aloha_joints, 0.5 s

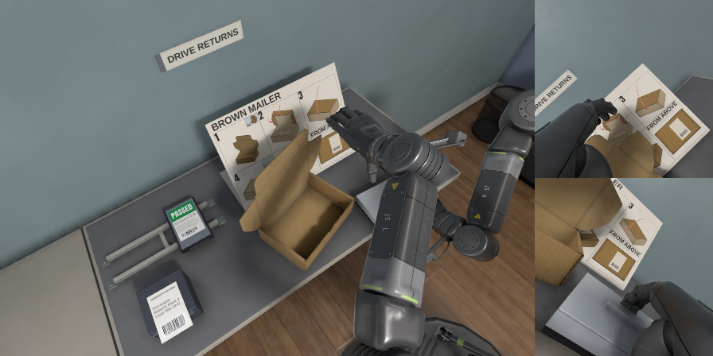R joints 116 33 -125 138 30 -109 132, 469 -187 857, 45 -20 -87, 80 -36 49, 72, tips 15 3 124, 24 91 125, 7 90 125, -10 43 56, -22 42 51. L joints 126 11 -88 79 76 -59 47, 597 -105 1106, 27 -16 -95, -81 49 -32, 96, tips 15 29 113, 21 -123 113, 4 -123 115, -12 -123 111, -29 -119 91. Torso joints 179. Base. Camera 435 330 1644, 41 -39 -82, -77 -64 -8
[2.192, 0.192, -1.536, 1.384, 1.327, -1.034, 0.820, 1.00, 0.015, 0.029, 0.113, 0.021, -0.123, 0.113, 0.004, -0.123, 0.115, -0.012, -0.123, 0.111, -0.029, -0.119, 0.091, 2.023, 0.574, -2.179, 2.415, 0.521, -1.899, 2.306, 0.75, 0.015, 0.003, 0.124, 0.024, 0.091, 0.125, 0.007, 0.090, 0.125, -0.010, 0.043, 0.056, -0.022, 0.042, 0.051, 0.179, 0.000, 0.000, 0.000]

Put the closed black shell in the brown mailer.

[2.191, 0.193, -1.536, 1.386, 1.326, -1.033, 0.821, 1.00, 0.015, 0.029, 0.113, 0.021, -0.123, 0.113, 0.004, -0.123, 0.115, -0.012, -0.123, 0.111, -0.028, -0.119, 0.091, 2.036, 0.579, -2.165, 2.425, 0.531, -1.908, 2.296, 0.60, 0.018, 0.053, 0.113, 0.022, 0.065, 0.123, 0.006, 0.069, 0.122, -0.010, 0.044, 0.055, -0.022, 0.042, 0.051, 0.180, 0.000, 0.000, 0.000]
